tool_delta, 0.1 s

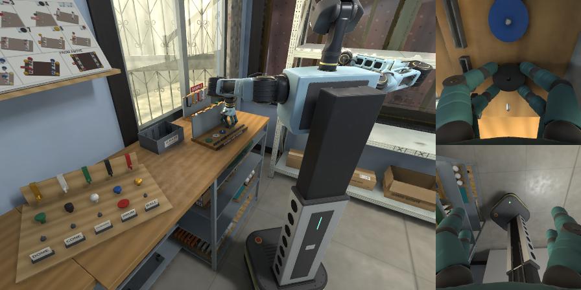R 662 405 1184, 0 100 0, 84 0 -55, 112, tips 19 -66 131, 19 66 131, -19 66 131, -19 -66 131. L 77 629 1291, 0 100 0, -79 0 61, 28, tips 19 23 131, 19 -22 131, -19 -20 131, -19 21 130. Base. Camera 676, 0 52 86, 100 0 0

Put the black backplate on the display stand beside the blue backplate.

R500500500i500500500m500500500r500500500 L501499506500500500485t500495499i499509497m499507498r499493498 B500500500
